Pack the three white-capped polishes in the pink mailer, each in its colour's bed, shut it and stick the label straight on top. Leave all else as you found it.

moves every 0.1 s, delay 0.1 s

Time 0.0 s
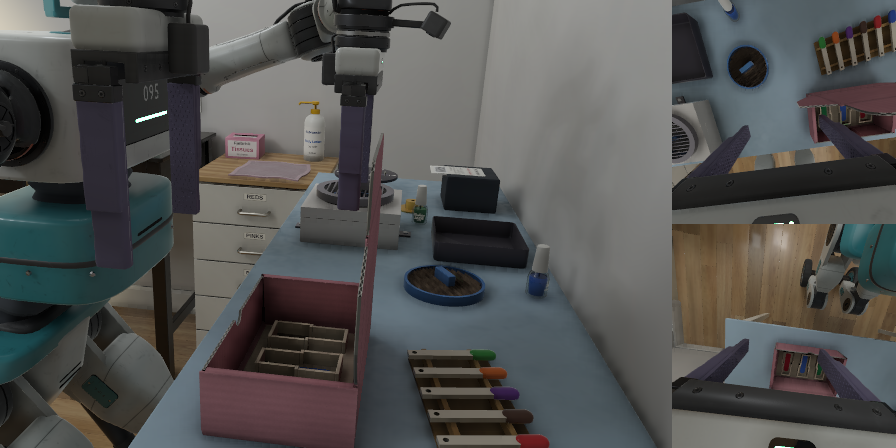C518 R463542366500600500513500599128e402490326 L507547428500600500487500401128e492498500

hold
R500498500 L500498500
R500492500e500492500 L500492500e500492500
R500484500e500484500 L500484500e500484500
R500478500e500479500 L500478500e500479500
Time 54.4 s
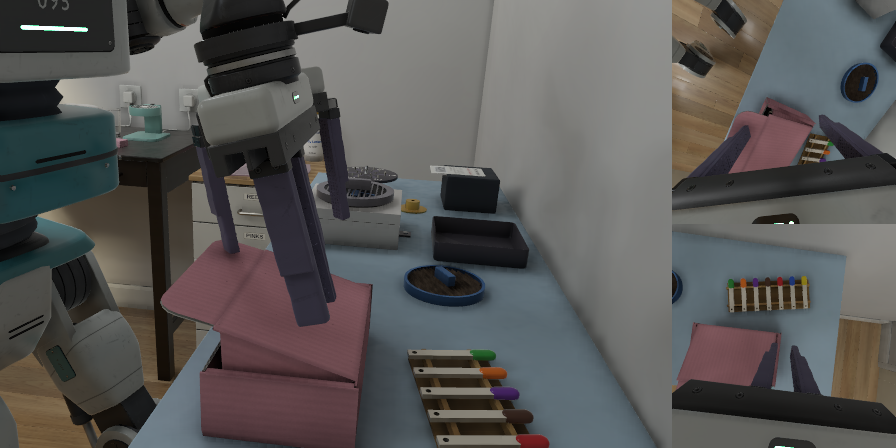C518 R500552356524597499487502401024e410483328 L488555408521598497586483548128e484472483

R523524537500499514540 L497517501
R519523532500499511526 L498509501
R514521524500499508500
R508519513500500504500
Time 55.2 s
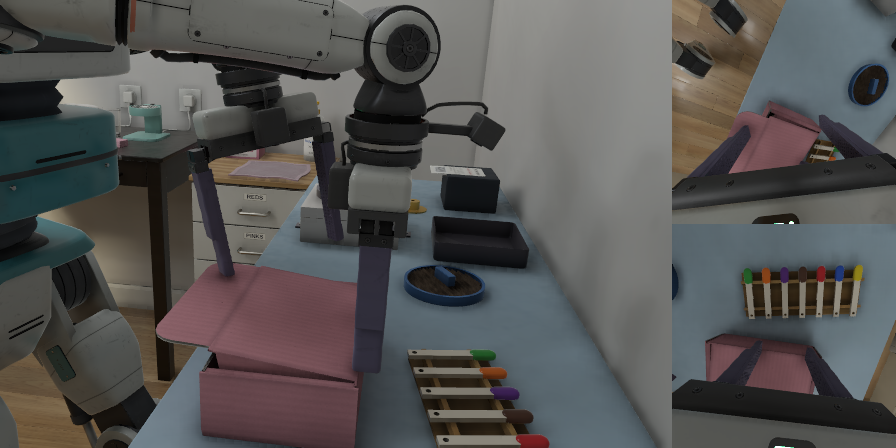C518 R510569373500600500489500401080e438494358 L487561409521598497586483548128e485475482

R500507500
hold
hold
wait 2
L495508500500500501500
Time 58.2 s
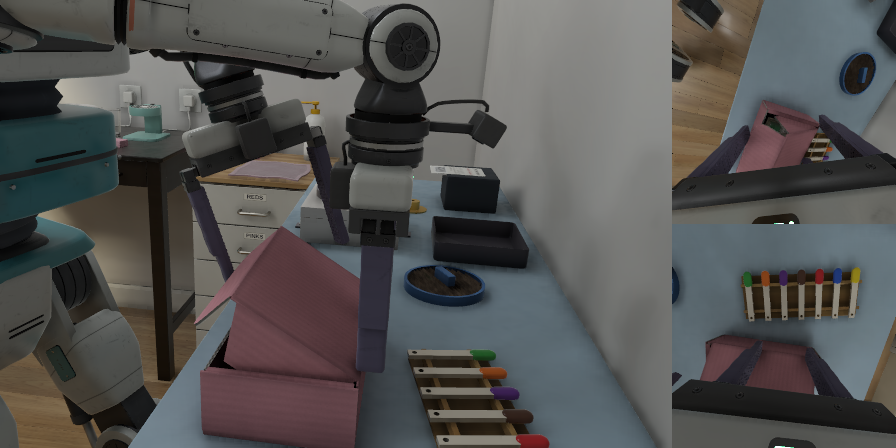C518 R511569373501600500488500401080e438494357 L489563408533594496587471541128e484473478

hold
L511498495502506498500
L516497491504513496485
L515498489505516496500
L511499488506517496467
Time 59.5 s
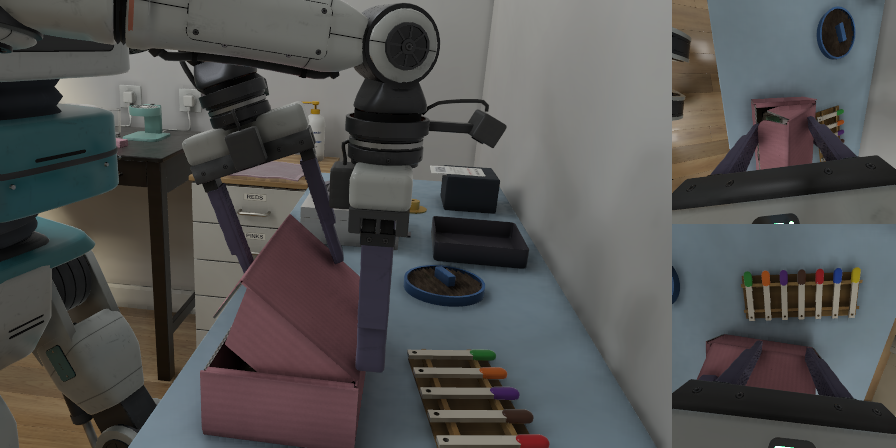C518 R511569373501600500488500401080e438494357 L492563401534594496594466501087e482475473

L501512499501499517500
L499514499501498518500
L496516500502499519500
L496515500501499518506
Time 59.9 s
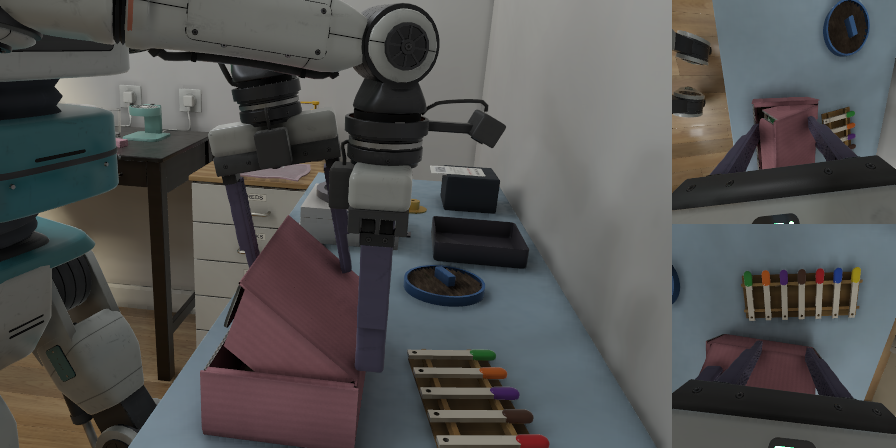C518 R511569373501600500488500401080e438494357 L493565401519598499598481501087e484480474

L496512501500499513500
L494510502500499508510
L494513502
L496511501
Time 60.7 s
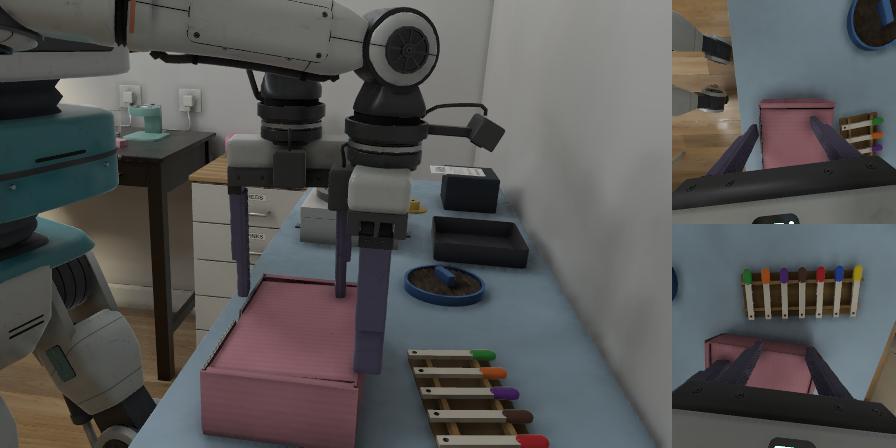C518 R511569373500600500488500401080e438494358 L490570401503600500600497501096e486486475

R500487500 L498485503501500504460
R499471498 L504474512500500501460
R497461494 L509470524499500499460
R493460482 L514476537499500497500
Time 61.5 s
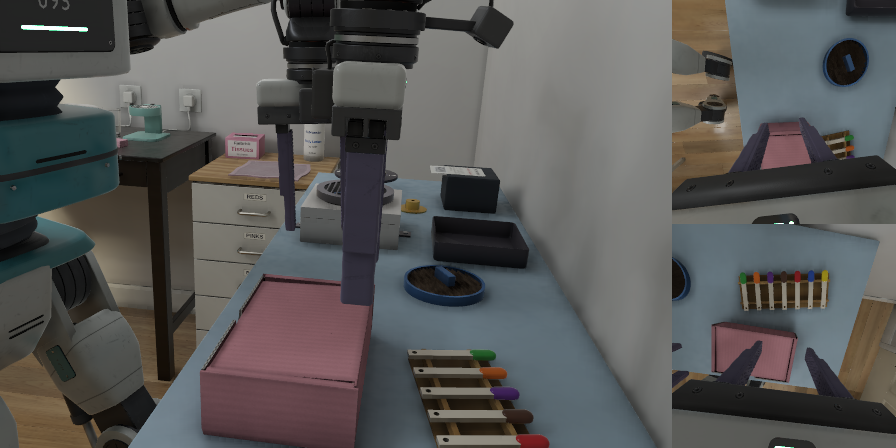C518 R505545360500600500489500401080e430481348 L499555426509600498600491500037e488475504

R494486485 L521492553500501494500
R497492493 L521494554501501494500
L521494554501501493500e486500551
L521495554500501492500e482503552
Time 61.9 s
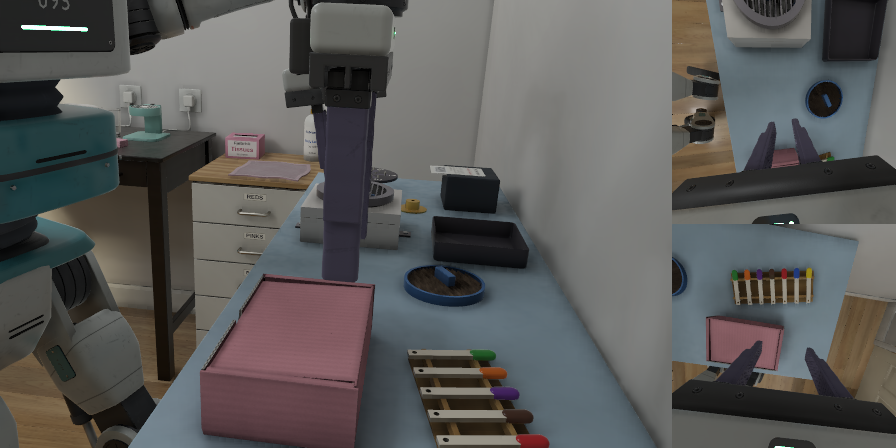C518 R503540355500600500489500401080e429480346 L507552447517598497598483498030e486475522

R500501500 L520495554500501492500e479508551
L520496554500501493500e476512549
L521497554500501493500e473517547
L521498555500501492500e469518544
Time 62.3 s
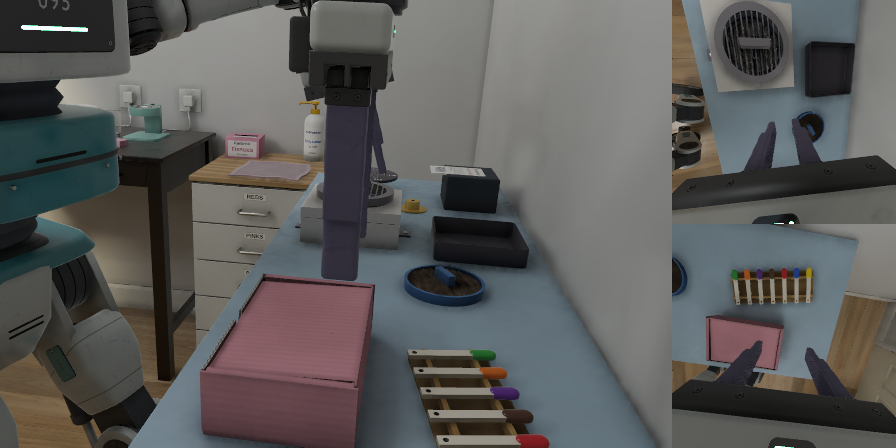C518 R503540355500600500489500401080e429480347 L516550471529596496596471497030e476478546

L521498555501501492500e467522541
L520499554501501492500e466526536
L520500555500501492500e464527531
L520500554500501492500
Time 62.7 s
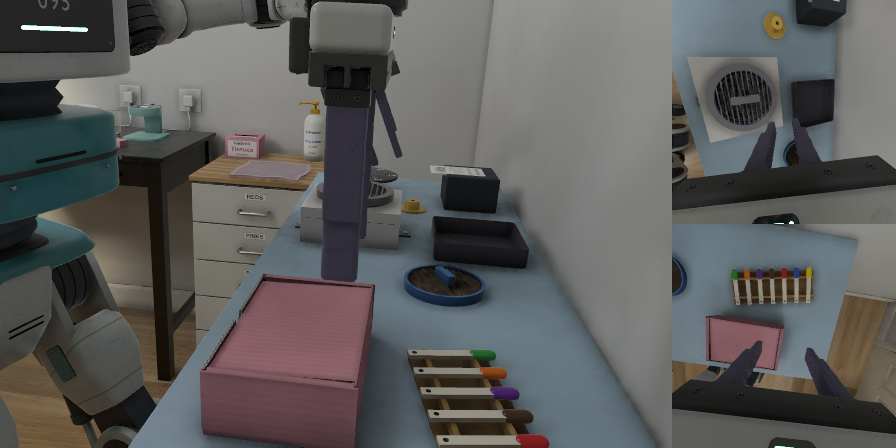C518 R503540355500600500489500401080e429480347 L524549495540592495591460495030e461488564

L520501555500501492500
L520503555501501493500
L519504555501501493500
L518505554500501493500
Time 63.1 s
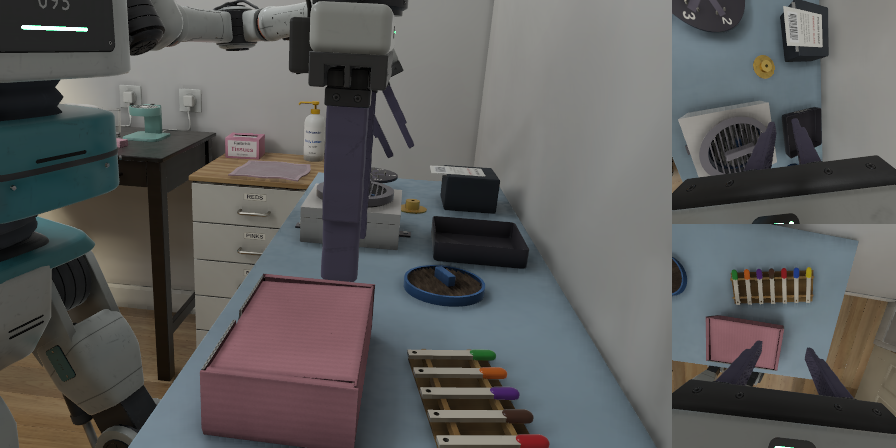C518 R503540355500600500489500401080e429480347 L533549520550586494586450493030e444500574

L518507555500500493500e473521507
L517509555500500493500
L516510553500501494500
L514512548501501495500
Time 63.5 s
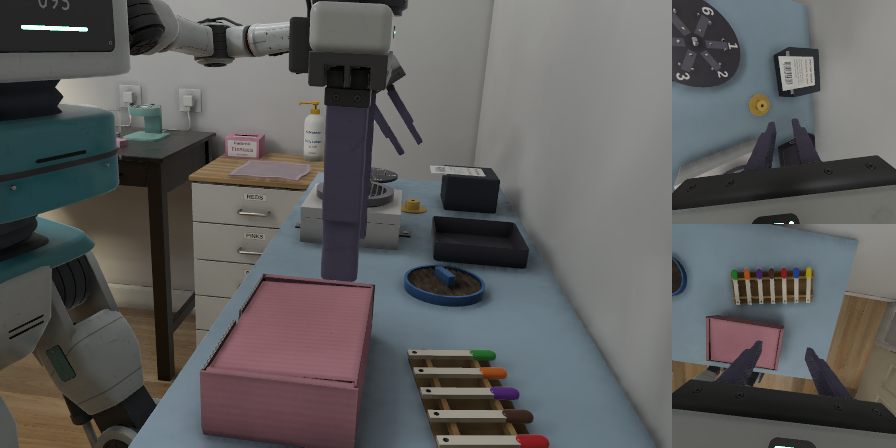C518 R503540355500600500489500401080e429480347 L541553547559580493580440493030e431509578

L512511541501500496500e492505501
L508509530501500497500e496506500
L505506519500500498500
L502503509
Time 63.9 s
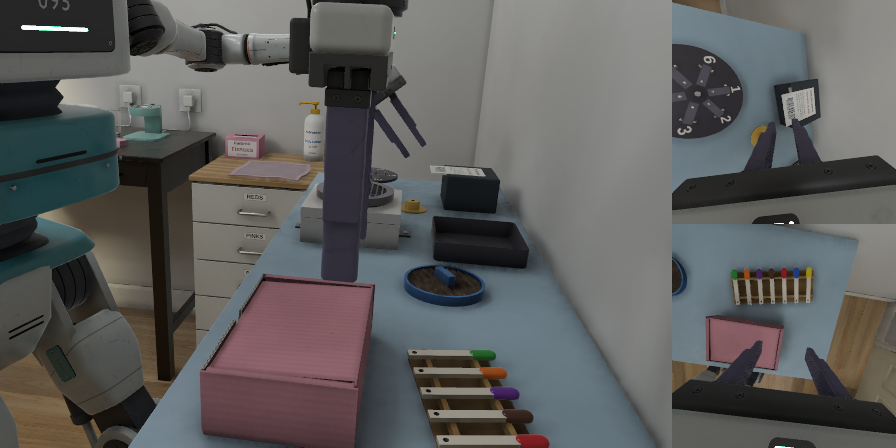C518 R503540355500600500489500401080e429480347 L545557562563577493577436491030e429511578

hold
hold
hold
hold
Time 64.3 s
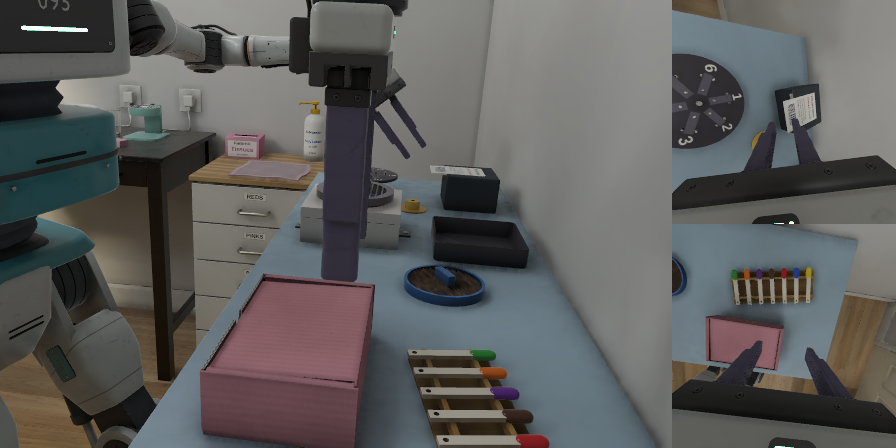C518 R503540355500600500489500401080e429480347 L546558564564577493576436492030e428511578

hold
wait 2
L505506499
L511513498
L514517498500499500500
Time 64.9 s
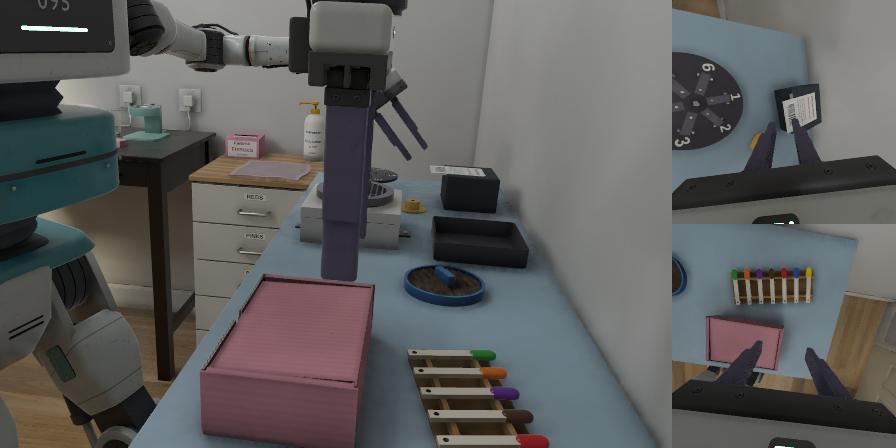C518 R503540355500600500489500401080e429480347 L547560564564577493576436491030e429511578

L515516499
L515510499
L514505498
L514501498
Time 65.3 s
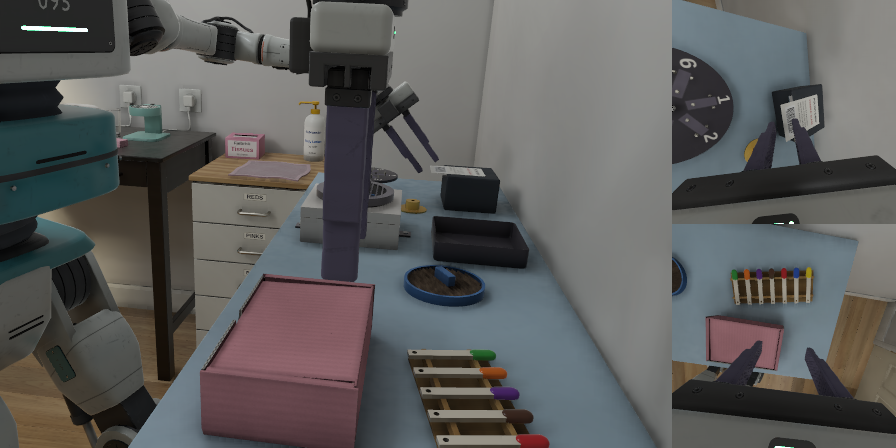C518 R503540355500600500489500401080e429480347 L554565563564577493576436492030e436507577

L513499499
L509496499e511490498
L505495499500500500470
L505493499
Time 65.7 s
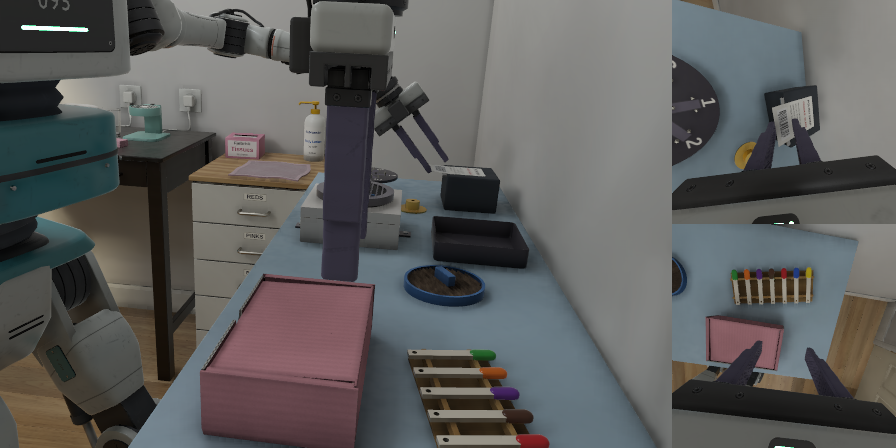C518 R503540355500600500489500401080e429480347 L558565563563577493577436492030e441502575

L506492499
hold
hold
hold
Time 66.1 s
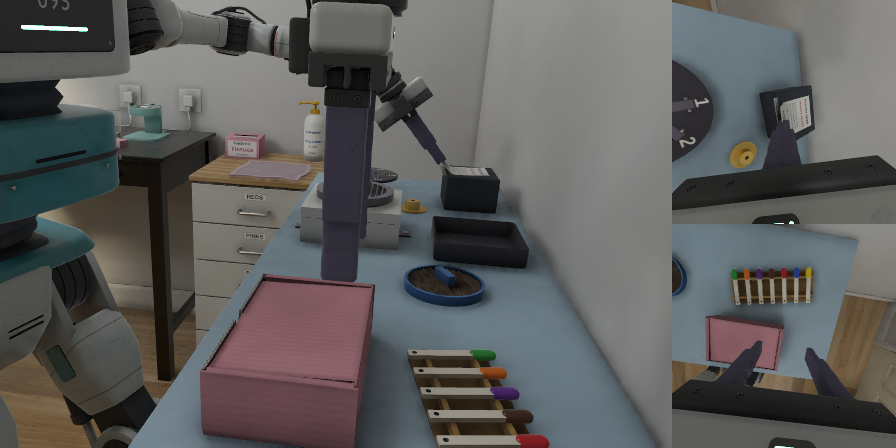C518 R503540355500600500489500401080e429480347 L561561562564576493576435492000e443501575

hold
hold
hold
L501496501
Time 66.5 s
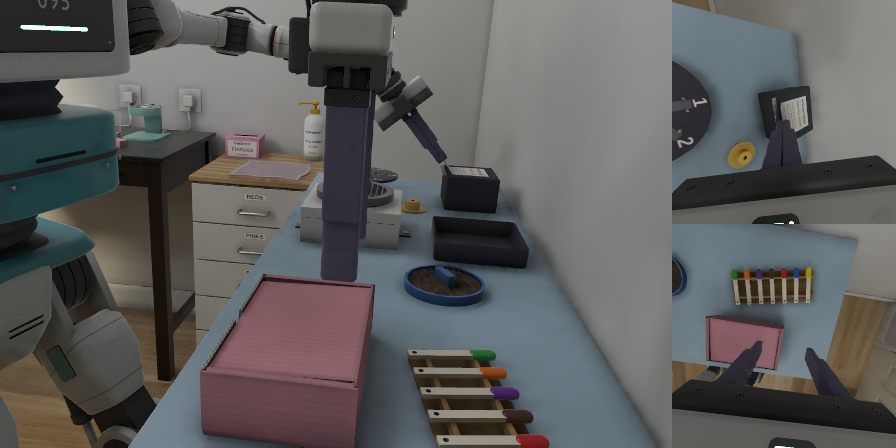C518 R503540355500600500489500401080e429480347 L561561562565576493575435493000e443501575

L503488500
L506479500
L507477500
L507477499
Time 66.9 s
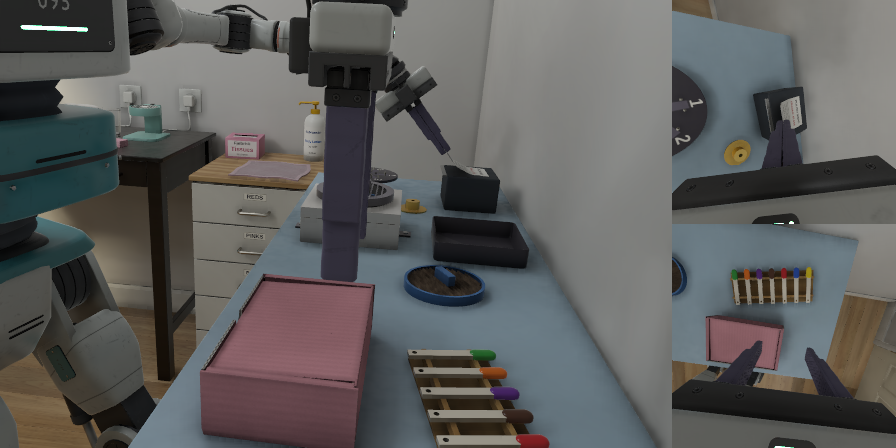C518 R503540355500600500489500401080e429480347 L562555562564577493576436492000e444500574

L507477499
L507477499
L506476498
L503477493
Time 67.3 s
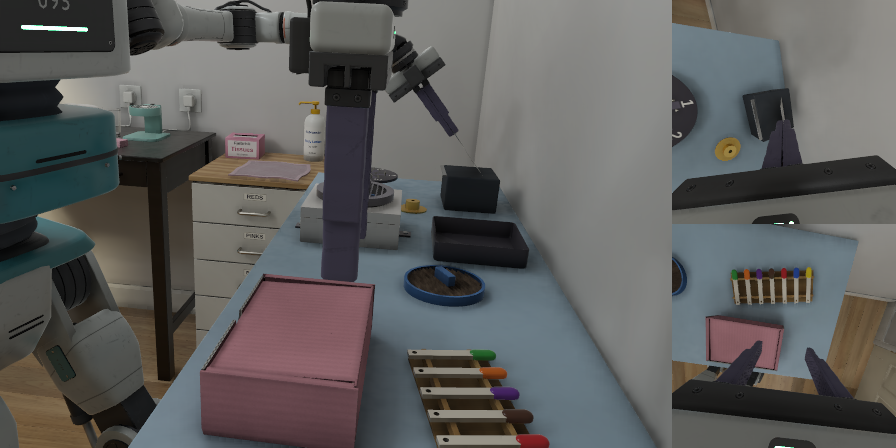C518 R503540355500600500489500401080e429480347 L565544562564577493576436492000e448498573

L500478486
L493481471
L486485458
L481488452
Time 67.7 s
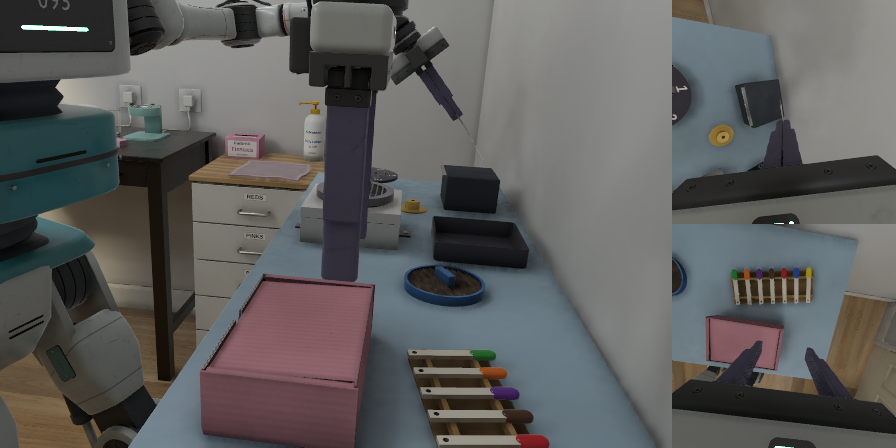C518 R503540355500600500489500401080e429480347 L564536552564577493576436492000e448497573

L480490451
L480492450
L480494449500501500500
L479496449
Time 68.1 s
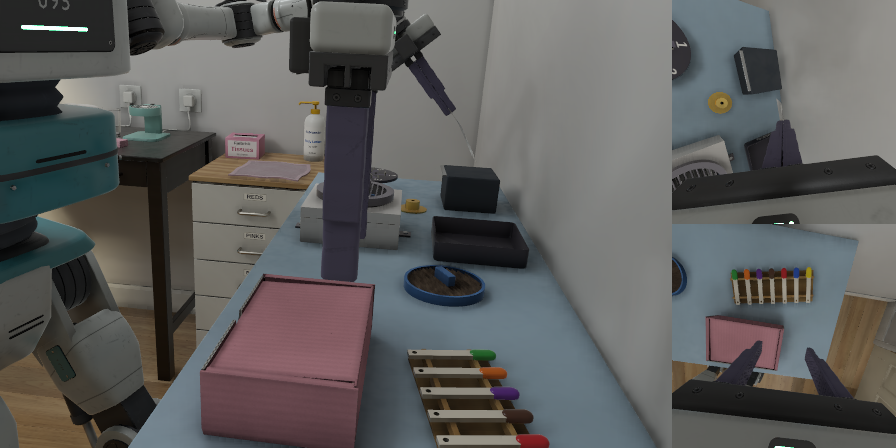C518 R503540355500600500489500401080e429480347 L555532530564576494576435492000e448497573

L479496450
L479497450e515487490
L479498450e518484487
L479499450e520484485
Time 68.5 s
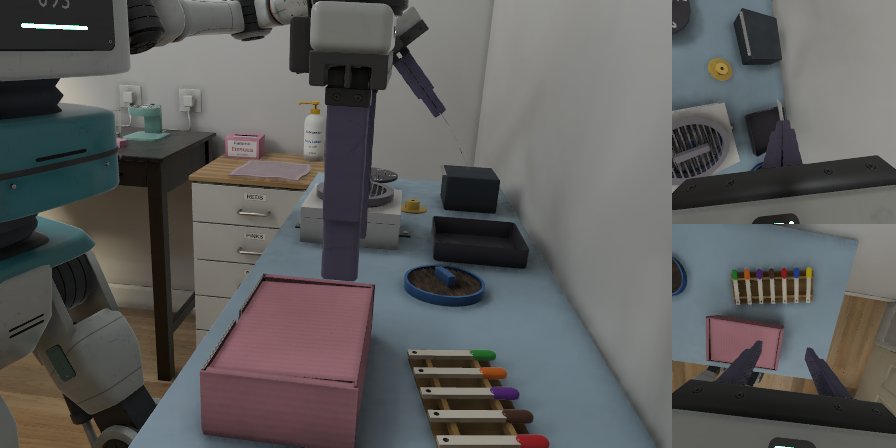C518 R503540355500600500489500401080e429479347 L546530508564576493576435492000e454493570

L479500450e522481481
L479500450e524481478
L479500450500501501500e526480472
L479502449e526479469
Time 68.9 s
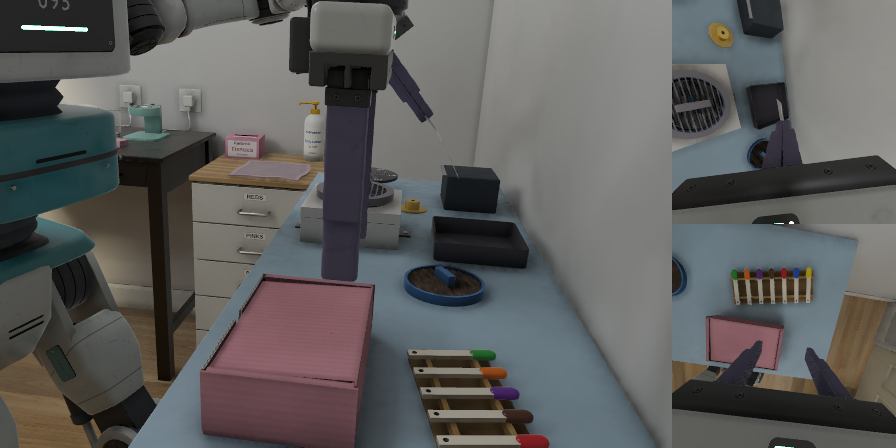C518 R503540355500600500489500401080e429480347 L537530486564576493576435491000e464485561

L479502449
L478503449
L478504450
L479505451e520484454
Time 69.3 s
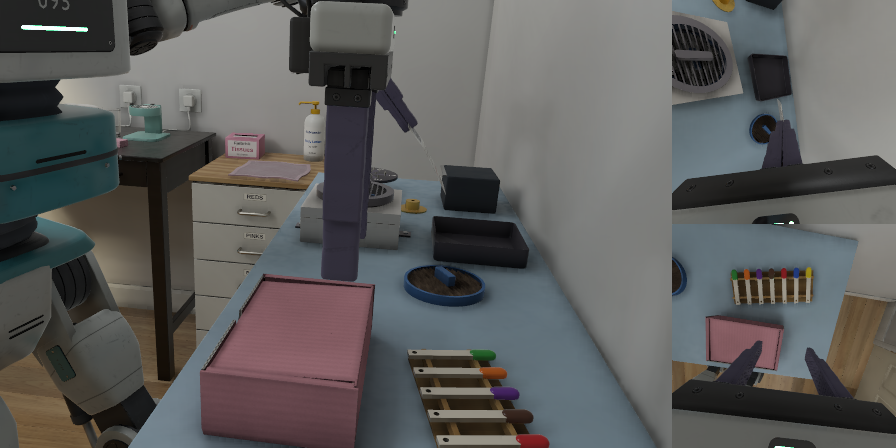C518 R503540355500600500489500401080e429480347 L528531463564577493576436491000e476476545

L479505450e517485451
L479505450e515490448
L479505450499501500500e511492447
L479506450e507494446
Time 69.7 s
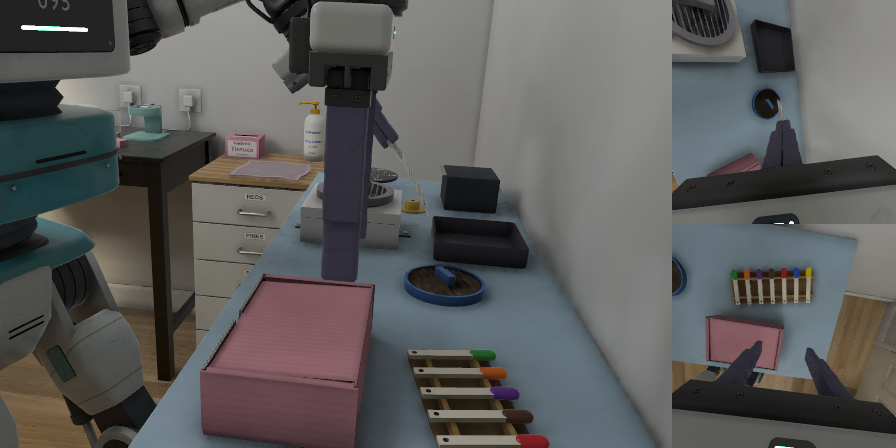C518 R503540355500600500489500401080e429480347 L518533441564577493576436491000e484470523

L479507450e503497445
L479508450
L479508451
L479508451
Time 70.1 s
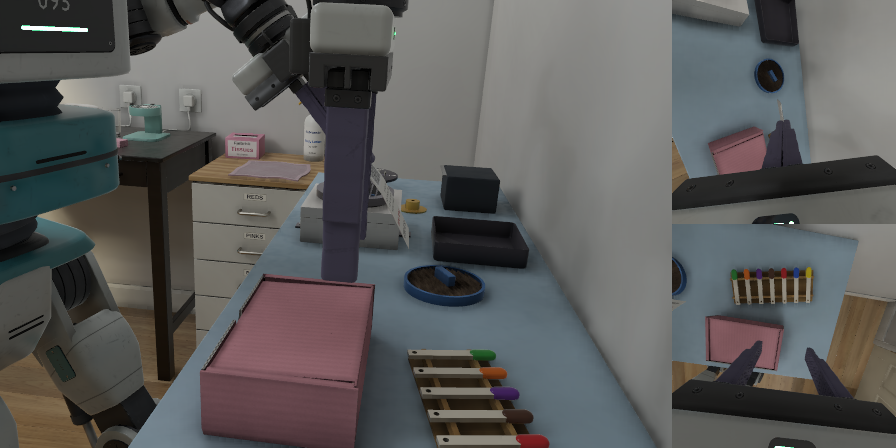C518 R503540355500600500489500401080e429480347 L509537419564577493576436491000e486469498

L479509450500501500500
L480509450
L481509453
L484507460
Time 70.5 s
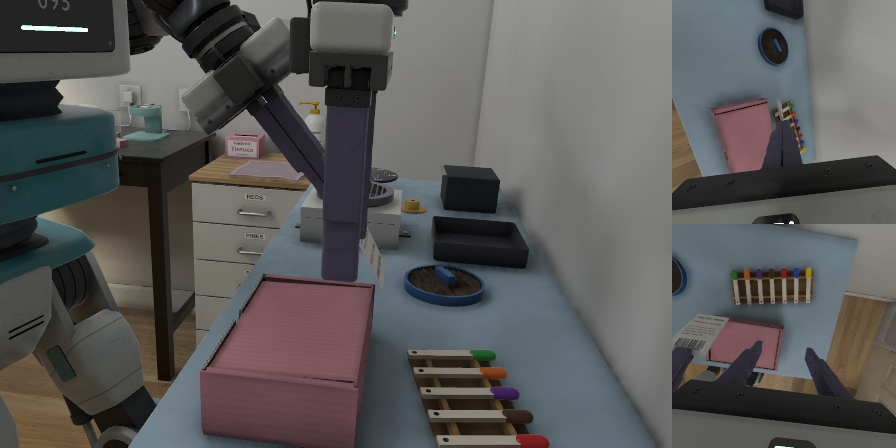C518 R503540355500600500489500401080e429480347 L500541397564577493576436490000e481472474

L487505469
L492503480
L495503488
L498502494
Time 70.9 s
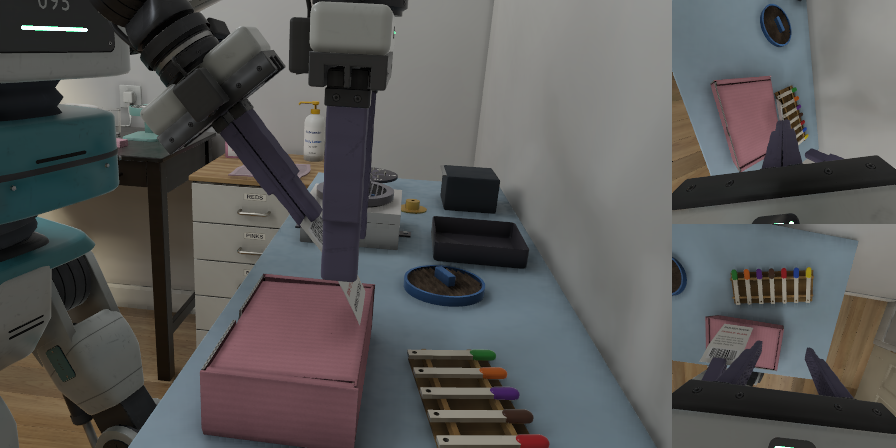C518 R503540355500600500489500401080e429480347 L495543385564577493576436490000e475475461

L500500498
hold
hold
hold
